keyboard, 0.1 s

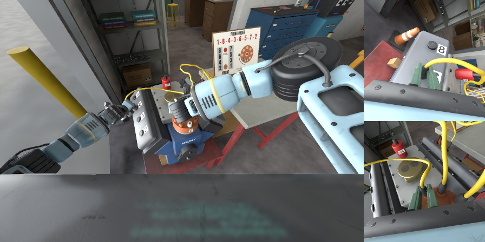R 0 446 452, 0 64 77, 100 -1 0, 14. L -315 556 554, 5 56 82, 62 -67 42, 15. Base. Head 0 52. Camera 1415, 0 79 62, 100 0 0

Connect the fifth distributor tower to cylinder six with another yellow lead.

R> x14 L> x15
